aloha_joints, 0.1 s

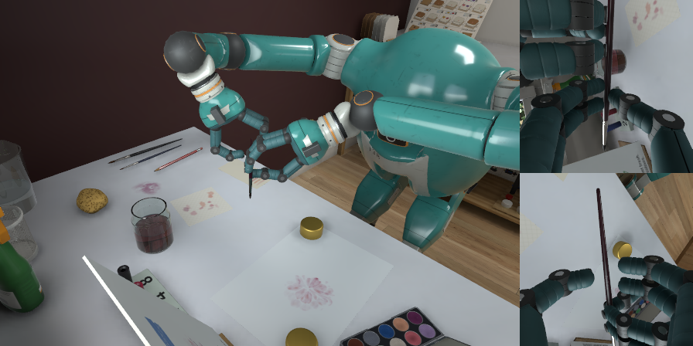R joints 119 56 -64 72 122 -103 -86, 541 -108 166, -36 34 -87, -63 60 50, 22, tips 0 -20 130, 12 19 130, -12 19 131. L joints 124 58 -82 121 -140 53 -107, 576 -57 168, 67 -55 -50, -36 35 -87, 2, tips 0 10 145, 12 -9 146, -12 -9 146. Torso joints 313. Base. Camera 966 380 536, -57 -62 -54, -74 67 1
[2.162, 1.005, -1.429, 2.111, -2.451, 0.918, -1.870, 0.02, 0.000, 0.010, 0.145, 0.012, -0.009, 0.146, -0.012, -0.009, 0.146, 2.069, 0.971, -1.109, 1.252, 2.128, -1.805, -1.495, 0.18, 0.000, -0.020, 0.130, 0.012, 0.019, 0.130, -0.012, 0.019, 0.131, 0.313, 0.000, 0.000, 0.000]

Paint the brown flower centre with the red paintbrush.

[2.162, 1.005, -1.429, 2.111, -2.451, 0.919, -1.870, 0.00, 0.000, 0.001, 0.140, 0.012, -0.001, 0.143, -0.012, -0.001, 0.143, 2.104, 0.981, -1.098, 1.218, 2.125, -1.847, -1.490, 0.18, 0.000, -0.020, 0.130, 0.012, 0.019, 0.130, -0.012, 0.019, 0.131, 0.313, 0.000, 0.000, 0.000]
